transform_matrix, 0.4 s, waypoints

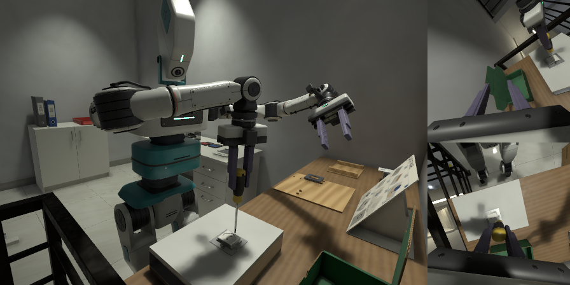R 460 -55 1051, 0 1 -100, 38 93 0, 33. L 639 141 1184, 39 -78 -48, -81 -5 -58, 50. Base. Camera 784 -521 1296, -66 72 -23, 73 68 4
right matrix: -0.925 0.380 -0.003 0.460 0.380 0.925 0.005 -0.055 0.005 0.004 -1.000 1.051; gripper: 0.033
left matrix: -0.433 -0.813 0.389 0.639 -0.619 -0.046 -0.784 0.141 0.655 -0.580 -0.483 1.184; gripper: 0.050
base: 0.000 0.000 0.000

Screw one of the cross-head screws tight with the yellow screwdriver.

right matrix: -0.941 -0.338 -0.001 0.460 -0.338 0.941 0.004 -0.054 -0.001 0.004 -1.000 1.045; gripper: 0.023
left matrix: -0.434 -0.813 0.389 0.639 -0.618 -0.045 -0.785 0.141 0.656 -0.581 -0.483 1.184
